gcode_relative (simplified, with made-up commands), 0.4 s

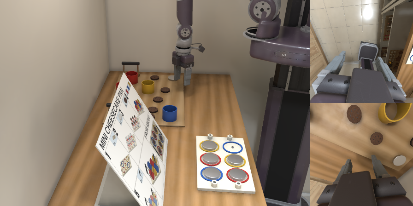R 34 -494 938, 1 1 -100, -62 -79 -1, 61. L 441 211 1093, 0 0 -100, 0 -100 0, 94. Base. Camera 1437 -150 1594, -84 -28 -47, -32 95 0

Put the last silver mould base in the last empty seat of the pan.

T1 G91 G1 X-83.2 Y-46.0 Z-0.4 A0.2 B0.2 C0.7 S60.9
T2 G91 G1 X-0.4 Y-0.1 Z0.2
